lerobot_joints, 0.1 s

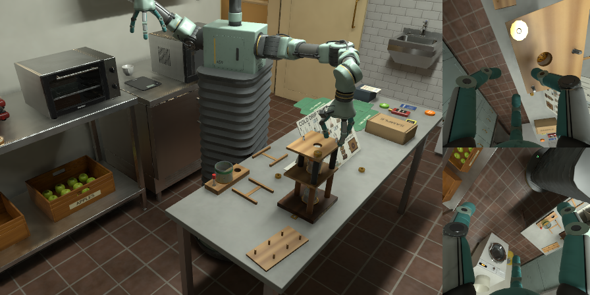R joints -29 134 68 100 -97 136 91, 363 -267 607, 0 0 -100, 0 100 0, 142, tips 0 -82 147, 71 41 147, -71 41 147. L joints 112 67 -113 61 -119 113 -139, 477 609 342, 0 0 -100, -8 -100 0, 59, tips 0 37 147, 33 -19 147, -32 -19 146. Torso joints 486. Base. Camera 1727 748 1001, -78 -38 -51, -43 90 -1
{"right_j1.pos": -29.2, "right_j2.pos": 133.7, "right_j3.pos": 67.9, "right_j4.pos": 100.1, "right_j5.pos": -96.9, "right_j6.pos": 135.7, "right_j7.pos": 91.4, "right_grip.pos": 100, "right_thumb_x.pos": 0.0, "right_thumb_y.pos": -81.8, "right_thumb_z.pos": 146.7, "right_index_x.pos": 70.7, "right_index_y.pos": 40.8, "right_index_z.pos": 146.7, "right_middle_x.pos": -70.7, "right_middle_y.pos": 40.8, "right_middle_z.pos": 146.7, "left_j1.pos": 112.0, "left_j2.pos": 66.6, "left_j3.pos": -112.6, "left_j4.pos": 60.6, "left_j5.pos": -118.5, "left_j6.pos": 112.5, "left_j7.pos": -138.8, "left_grip.pos": 41, "left_thumb_x.pos": 0.0, "left_thumb_y.pos": 37.4, "left_thumb_z.pos": 146.5, "left_index_x.pos": 32.5, "left_index_y.pos": -19.0, "left_index_z.pos": 146.9, "left_middle_x.pos": -32.2, "left_middle_y.pos": -18.6, "left_middle_z.pos": 146.4, "t1.pos": 486.3, "forward.pos": 0.0, "left.pos": 0.0, "turn_left.pos": 0.0}

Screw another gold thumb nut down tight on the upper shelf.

{"right_j1.pos": -29.2, "right_j2.pos": 133.8, "right_j3.pos": 68.0, "right_j4.pos": 100.1, "right_j5.pos": -96.8, "right_j6.pos": 135.7, "right_j7.pos": 91.5, "right_grip.pos": 100, "right_thumb_x.pos": 0.0, "right_thumb_y.pos": -81.8, "right_thumb_z.pos": 146.7, "right_index_x.pos": 70.7, "right_index_y.pos": 40.8, "right_index_z.pos": 146.8, "right_middle_x.pos": -70.7, "right_middle_y.pos": 40.8, "right_middle_z.pos": 146.8, "left_j1.pos": 112.0, "left_j2.pos": 66.6, "left_j3.pos": -112.5, "left_j4.pos": 60.5, "left_j5.pos": -118.5, "left_j6.pos": 112.5, "left_j7.pos": -138.9, "left_grip.pos": 41, "left_thumb_x.pos": 0.0, "left_thumb_y.pos": 37.4, "left_thumb_z.pos": 146.5, "left_index_x.pos": 31.9, "left_index_y.pos": -19.1, "left_index_z.pos": 147.2, "left_middle_x.pos": -32.9, "left_middle_y.pos": -18.3, "left_middle_z.pos": 147.0, "t1.pos": 486.3, "forward.pos": 6.9, "left.pos": -10.7, "turn_left.pos": 5.6}
